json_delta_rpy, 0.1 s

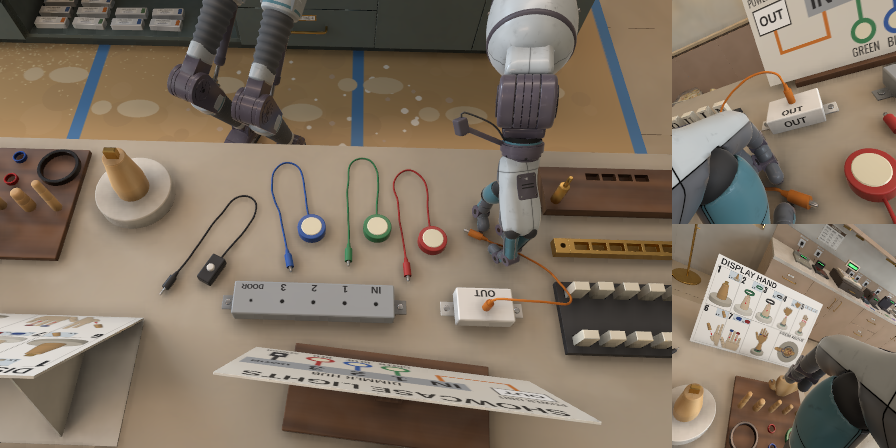R 596 72 322, 0 0 -100, 100 0 0, 119, tips 21 -14 152, 30 130 154, 6 130 155. L 484 820 -1, 10 -11 -99, -76 -65 0, 12, tips 25 -35 133, 26 -81 135, 9 -54 89. Camera 975 750 820, -44 -20 -88, -42 91 0

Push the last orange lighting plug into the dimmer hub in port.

{"right": {"position": {"x": 0.0, "y": 0.1, "z": 0.0}}, "left": {"position": {"x": -0.1, "y": -0.3, "z": -0.6}, "rotation": {"roll": -2.6, "pitch": -2.6, "yaw": 0.0}}}
